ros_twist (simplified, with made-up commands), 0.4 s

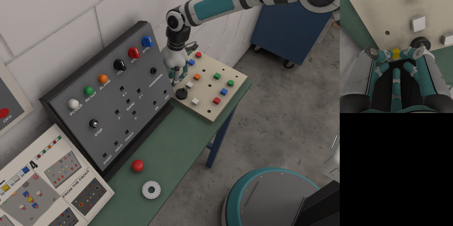R 714 93 46, 0 18 -98, -30 94 17, 34, tips 0 -25 147, 23 -8 146, 14 20 146, -14 20 146, -24 -8 147. Base. Camera 341 665 831, 30 -47 -83, -82 -58 4

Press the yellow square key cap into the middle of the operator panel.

twist: {linear: {x: 0.000, y: 0.001, z: -0.063}, angular: {x: 0.00, y: 0.00, z: 0.00}}
gripper: {position: 0.034}
thumb: {thumb_x: 0.000, thumb_y: 0.000, thumb_z: 0.000}
index: {index_x: 0.000, index_y: 0.000, index_z: 0.000}
middle: {middle_x: 0.000, middle_y: 0.000, middle_z: 0.000}
ring: {ring_x: 0.000, ring_y: 0.000, ring_z: 0.000}
little: {little_x: 0.000, little_y: 0.000, little_z: 0.000}
cmd_vel: {linear: {x: 0.000, y: 0.000}, angular: {z: 0.000}}
